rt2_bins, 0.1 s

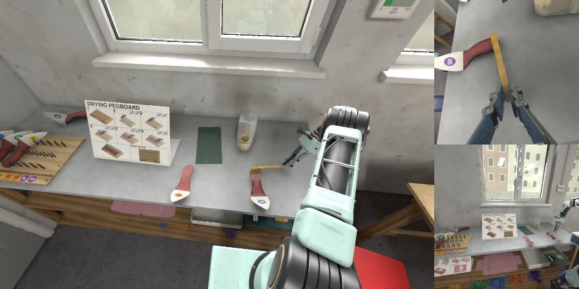R 531 -148 40, -29 53 -80, 96 13 -26, 13. Base. Head 6 49. Camera -2 143 764, 66 7 -75, 10 -99 0

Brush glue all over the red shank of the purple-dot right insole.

0 119 127 132 128 127 128 238 128 128 128 128 128
